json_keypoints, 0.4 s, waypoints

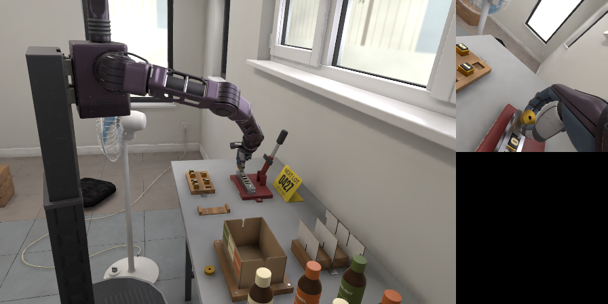R 559 -71 66, 0 0 -100, 30 95 0, 21, tips 13 21 105, 20 55 105, 5 56 105, -8 36 47, -18 35 42. Base. Camera -94 -1102 612, 46 81 -37, 88 -47 6
{"arm": {"points": [558.6, -71.7, 186.4, 552.5, -90.9, 66.3, 565.1, -51.5, 66.5], "thumb": [12.7, 21.2, 104.5], "index": [19.9, 54.6, 105.1], "middle": [5.3, 55.7, 104.9], "ring": [-8.1, 35.6, 47.2], "little": [-18.4, 35.1, 42.3]}, "base": [0.0, 0.0, 0.000]}

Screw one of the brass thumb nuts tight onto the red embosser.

{"arm": {"points": [558.1, -71.6, 179.6, 552.7, -83.7, 59.6, 564.6, -59.9, 59.6], "thumb": [13.5, 33.6, 101.4], "index": [18.9, 47.6, 103.5], "middle": [5.2, 50.6, 103.2], "ring": [-8.3, 34.9, 47.9], "little": [-18.1, 35.2, 42.2]}, "base": [-0.1, 0.0, 0.000]}
